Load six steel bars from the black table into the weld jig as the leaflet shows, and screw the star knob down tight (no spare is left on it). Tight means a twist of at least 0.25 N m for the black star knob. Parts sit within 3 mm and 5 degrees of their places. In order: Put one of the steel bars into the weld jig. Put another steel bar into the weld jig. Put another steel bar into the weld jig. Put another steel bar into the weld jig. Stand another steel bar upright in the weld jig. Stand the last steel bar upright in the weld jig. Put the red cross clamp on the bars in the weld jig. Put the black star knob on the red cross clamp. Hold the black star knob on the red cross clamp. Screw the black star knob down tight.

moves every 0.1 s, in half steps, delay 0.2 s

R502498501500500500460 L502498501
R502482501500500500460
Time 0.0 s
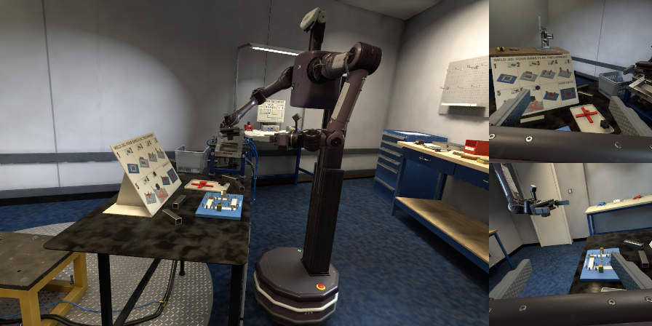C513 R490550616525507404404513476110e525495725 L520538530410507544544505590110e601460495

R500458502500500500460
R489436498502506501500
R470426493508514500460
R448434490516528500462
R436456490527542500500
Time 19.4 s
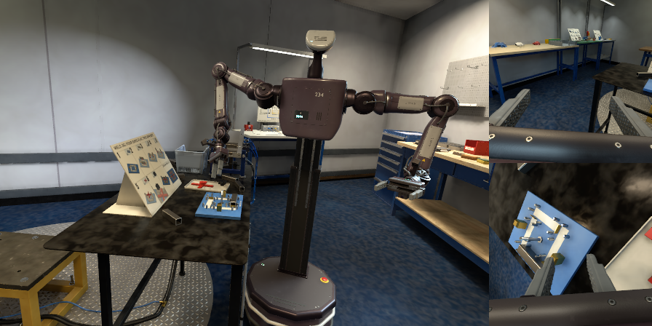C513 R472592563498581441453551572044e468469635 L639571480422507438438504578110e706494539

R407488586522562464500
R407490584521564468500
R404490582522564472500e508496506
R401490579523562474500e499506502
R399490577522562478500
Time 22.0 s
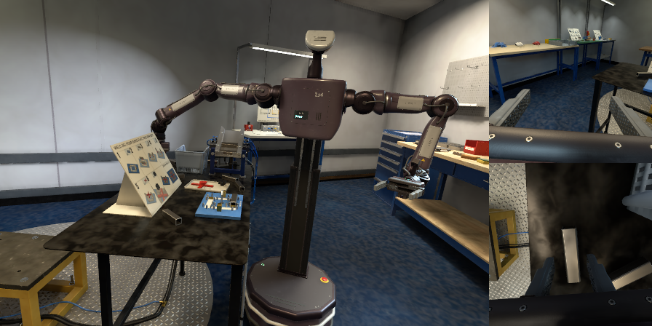C513 R386600626500600500599500514044e456493619 L639571480422507438438505578110e706494539

R504526499
R504548499
R504554499
R502546501
R502528501
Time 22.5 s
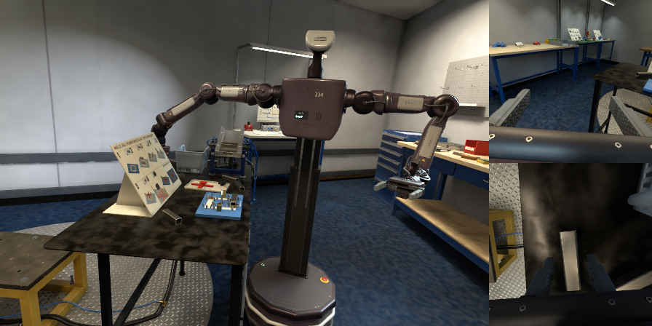C513 R387607625501600500599500514044e455497617 L639571480422507438438505578110e706494539

hold
hold
hold
R502498501500500502460
R502498501500500502460
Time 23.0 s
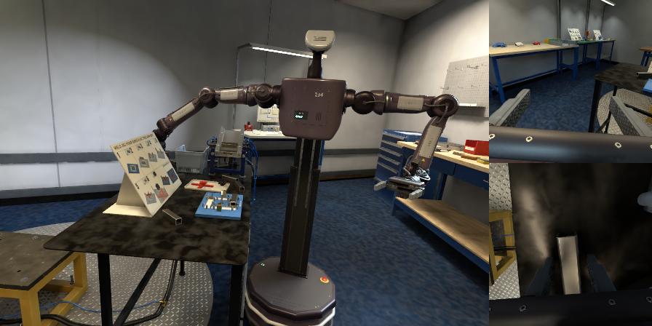C513 R387613625500600500599500514044e455502615 L639571480422507438438505578110e706494539

R502498501500500500460
R502498501500500500460
R502498500500500500472
hold
R502494501
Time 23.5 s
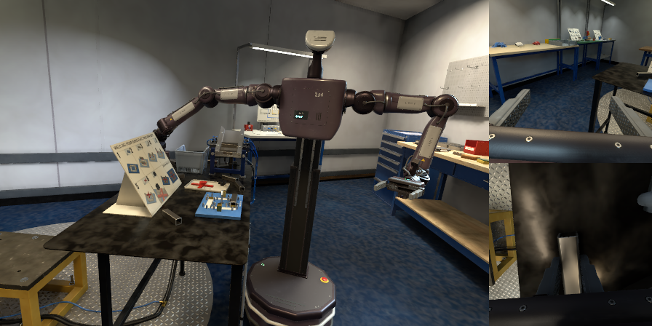C513 R387613625500600500599500513025e455501616 L639571480422507438438505578110e706494539

R502474501
R500448502
R500420502
R508406500
R540416495
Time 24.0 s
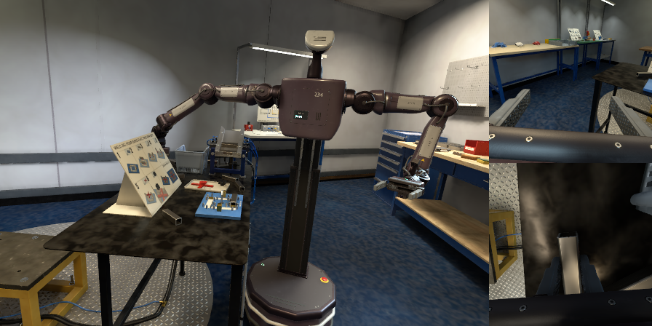C513 R386606625500600500599500513025e455497617 L639571480422507438438505578110e706494539

R575436486
R599456483e549416560
R605470481e550434554
R593480484
R571484487
